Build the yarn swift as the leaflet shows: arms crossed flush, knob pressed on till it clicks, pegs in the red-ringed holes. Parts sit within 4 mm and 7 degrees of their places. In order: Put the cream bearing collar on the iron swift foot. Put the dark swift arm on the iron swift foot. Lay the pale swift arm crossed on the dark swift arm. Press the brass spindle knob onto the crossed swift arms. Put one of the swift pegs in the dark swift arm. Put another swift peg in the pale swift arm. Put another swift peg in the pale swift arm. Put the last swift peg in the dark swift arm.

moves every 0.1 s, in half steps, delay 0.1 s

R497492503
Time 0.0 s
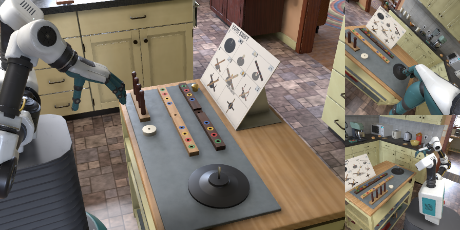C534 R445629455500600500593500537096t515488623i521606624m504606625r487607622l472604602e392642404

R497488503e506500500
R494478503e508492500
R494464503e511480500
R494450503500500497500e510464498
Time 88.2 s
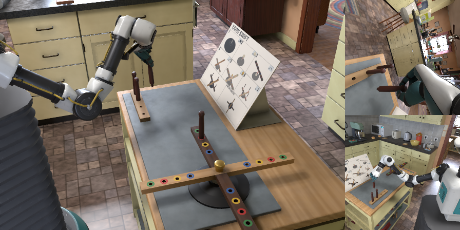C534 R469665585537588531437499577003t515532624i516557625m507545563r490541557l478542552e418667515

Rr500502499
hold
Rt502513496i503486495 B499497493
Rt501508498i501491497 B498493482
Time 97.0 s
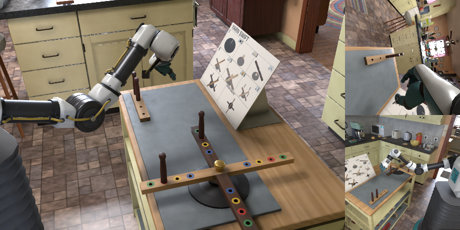C534 R486661554540584538431500572020t515523624i515572625m507543574r490540566l478539560e428650476

B491477568
B492479562
B493481556
B493484549
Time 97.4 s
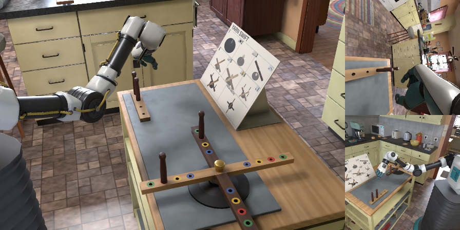C534 R468661574531584545418500557020t515523624i515572625m507543574r490540566l478539560e426650487

B494487540
B496490531
B497492523
B498495514
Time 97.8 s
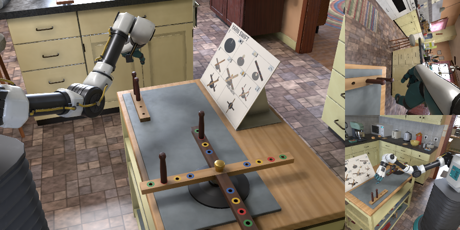C534 R456661584526584548412500547020t515523624i515572625m507543574r490540566l478539560e425650493

hold
hold
hold
hold
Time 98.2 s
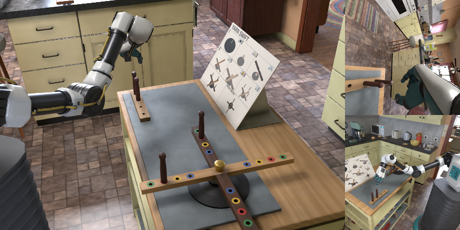C534 R455661585525584549411500546020t515523624i515572625m507543574r490540566l478539560e424650494

hold
R499512499
R496530499
R496554499
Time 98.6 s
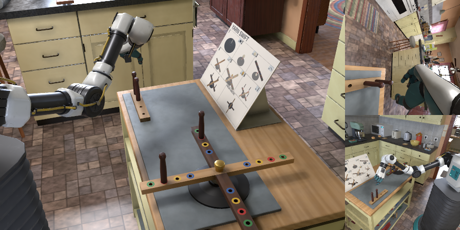C534 R455663585525584549411500546020t515523624i515572625m507543574r490540566l478539560e424650494

R496568499
R496576499
R497570500
R497556500
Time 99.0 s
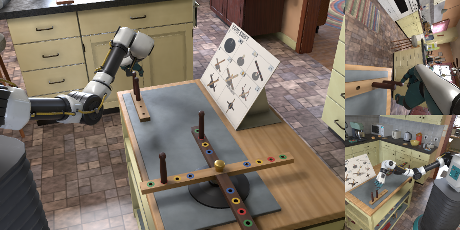C534 R455677585525584548411500546020t515523624i515572625m507543574r490540566l478539560e423656491

R496542499
R496520499
hold
hold
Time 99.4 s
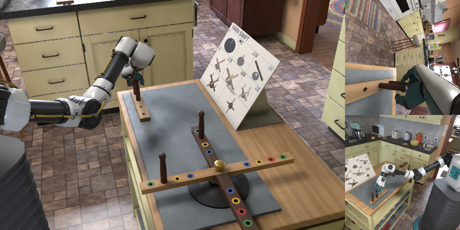C534 R455685585525584549411500546020t515523624i515572625m507543574r490540566l478539560e422659489

R497496497
hold
Rt500504500i500497500
hold
Ri500497500
Rt500503500i500497500
Rt500503500i500497500
